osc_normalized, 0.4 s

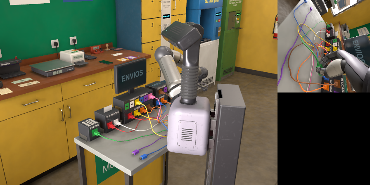R 104 -500 986, 13 -27 -95, 91 42 1, 10, tips 14 28 104, 20 50 105, 6 52 106, -9 36 48. Base. Camera 20 1026 1617, 20 -91 -36, -98 -22 -1

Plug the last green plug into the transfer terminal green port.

[0.429, 0.321, 0.075, -0.013, -0.019, 0.355, 1.00, 0.000, 0.000, 0.000, 0.000, 0.000, 0.000, 0.000, 0.000, 0.000, 0.000, 0.000, 0.000, 0.000, 0.000, 0.000]
